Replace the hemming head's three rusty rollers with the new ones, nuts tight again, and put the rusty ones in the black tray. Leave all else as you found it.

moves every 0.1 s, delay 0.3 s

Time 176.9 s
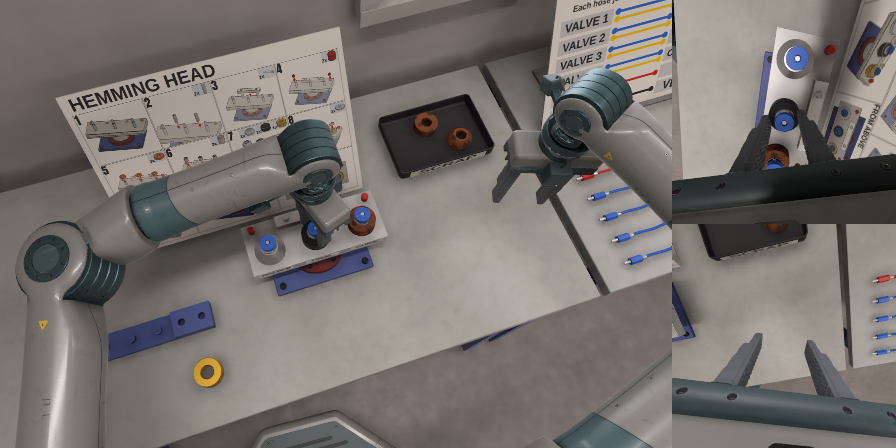C568 R582694344500600500600500496066e634645279 L493703332500600500437500578038e416650298

L499498499500438500500
L499499498500437500500
L499499499500437500500e502496500
L499499499500437500500
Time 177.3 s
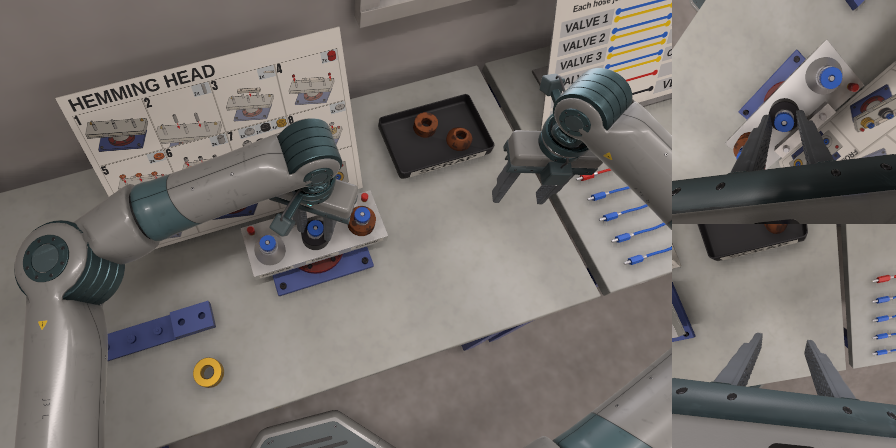C568 R582694344500600500600500496066e634645279 L493703332500600500403500523038e417649297

L499499499500438500500
L499499498500438500500
L499499498500438501500e501495499
L499498498500438501500
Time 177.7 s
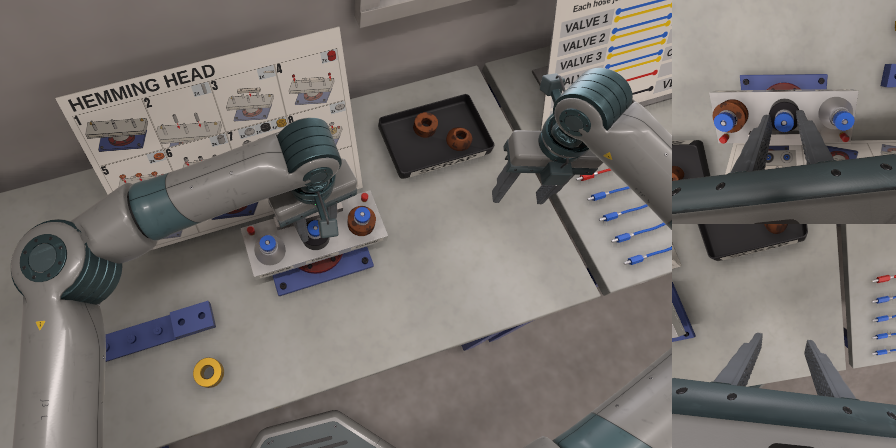C568 R582694344500600500600500496066e634645279 L493703332500600500420500440038e416648297

L500498499500438501500
L500499499500438500500
L499499499500437500500e500496499
L499499499500437500500
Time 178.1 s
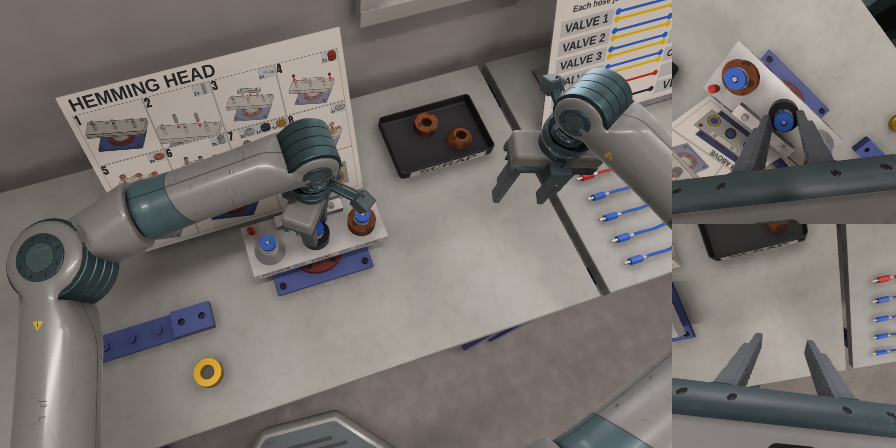C568 R582694344500600500600500496066e634645279 L493703332500600500475500403038e416646297

L499498498500438500500
L500499498500438500500e501494499
L499499498500438500500
L499499499500437500500
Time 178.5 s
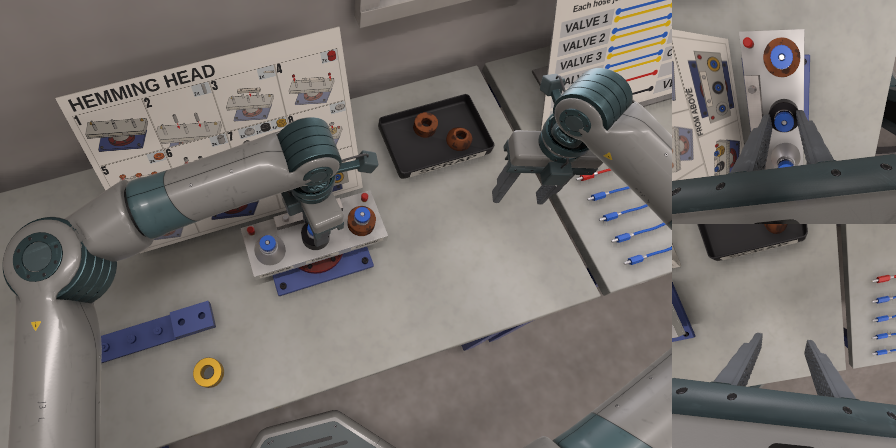C568 R582694344500600500600500496066e634645279 L493703332500600499558500418038e416644297

L499499499500438500500
L499499499500438500500e503492499
L500499499500438500500
L499498498500437500500
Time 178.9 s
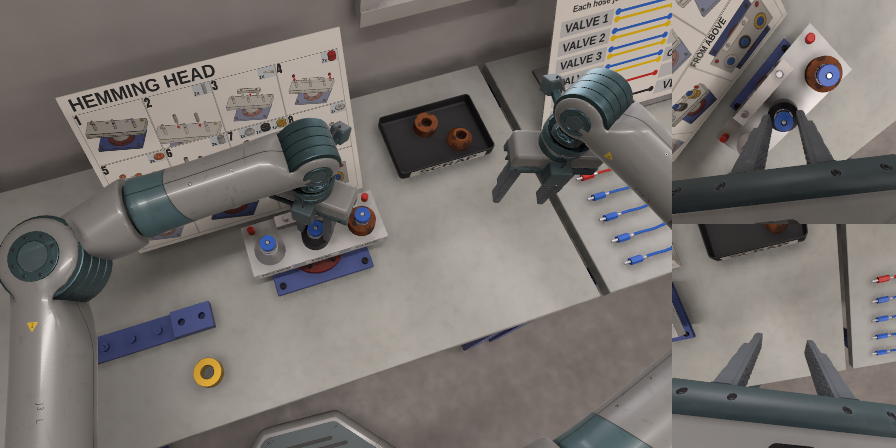C568 R582694344500600500600500496066e634645279 L493703332500600500598500482038e416642296

L499498498500437500500
L499498499500440500500e503492499
L499499499500454500500
L499499499500474500484
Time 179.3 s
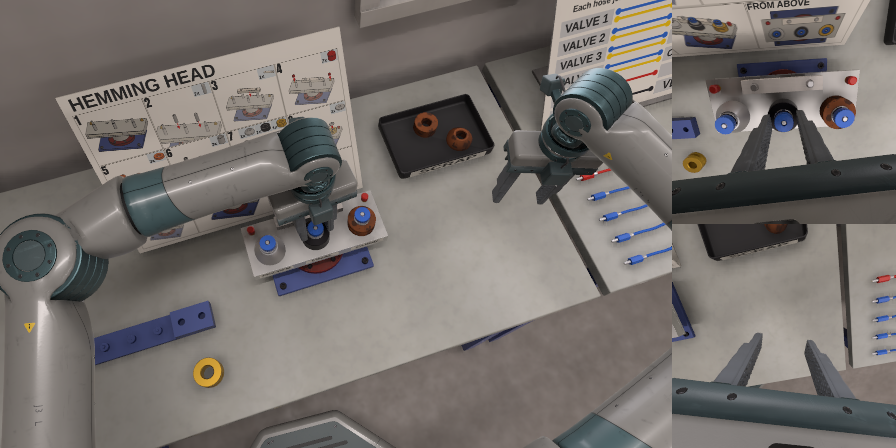C568 R582694344500600500600500496066e634645279 L493703332500600500588500547038e416639296

L500499498500508500500
L500499498500538500500
L500499498500558499500e502509502
L500499498500564499494
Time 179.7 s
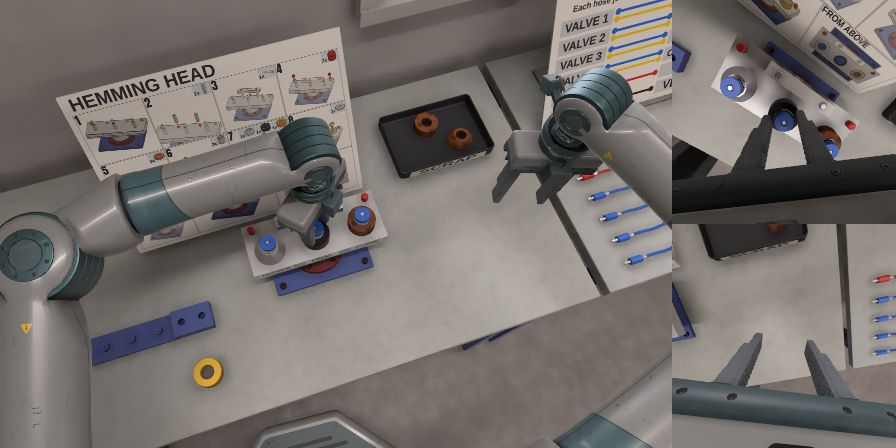C568 R582694344500600500600500496066e634645279 L493703332500600500546500589027e416637295

L499499498500566500500
L499499498500565500500
L499499498500565499500e501509502
L499499498500565499500
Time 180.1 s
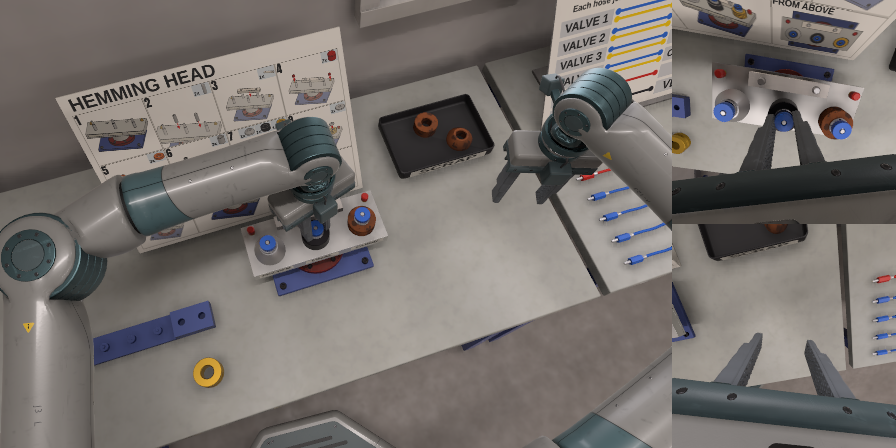C568 R582694344500600500600500496066e634645279 L493703332500600499587500550026e416639296

L499499498500566499500
L499499498500566500500
L499499498500566500500e504507502
L499499498500565500500
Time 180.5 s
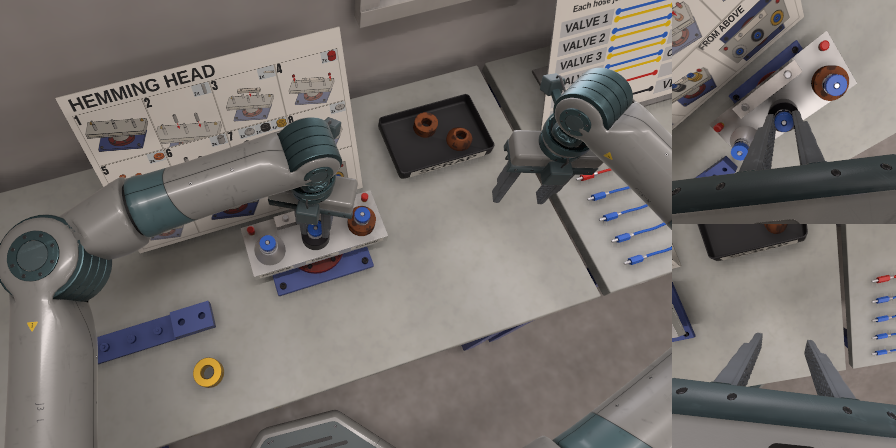C568 R582694344500600500600500496066e634645279 L493703332500600500596500472026e416642296

L499499498500565500500
L499499498500565500500e502507501
L499499498500566500500
L499499498500566500500
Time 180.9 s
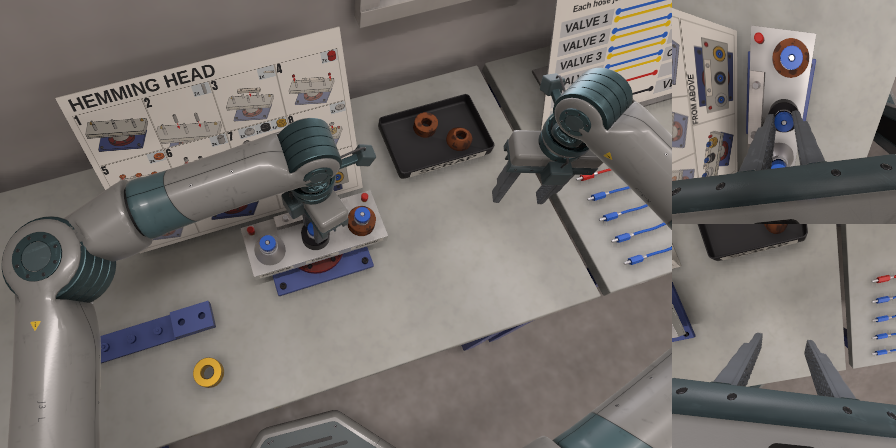C568 R582694344500600500600500496066e634645279 L493703332500600500545500411026e416645297

L499499498500566500500e503504501
L499499498499565500500
L499499498499565500500
L499499499500565500500
